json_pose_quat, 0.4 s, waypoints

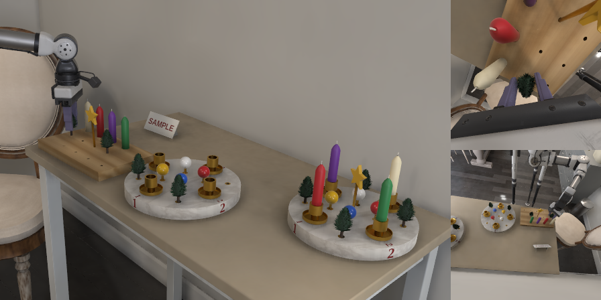R 658 141 61, 1 -1 -100, -82 -58 0, 36. Base. Camera -251 -1058 575, 76 54 -37, 59 -80 5
{"arm": {"position": [0.658, 0.141, 0.061], "rotation": [0.001, 0.887, -0.461, 0.007], "gripper": 0.036}, "base": [0.000, 0.000, 0.000]}

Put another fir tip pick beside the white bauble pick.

{"arm": {"position": [0.659, 0.138, 0.137], "rotation": [0.000, 0.904, -0.428, 0.008], "gripper": 0.000}}
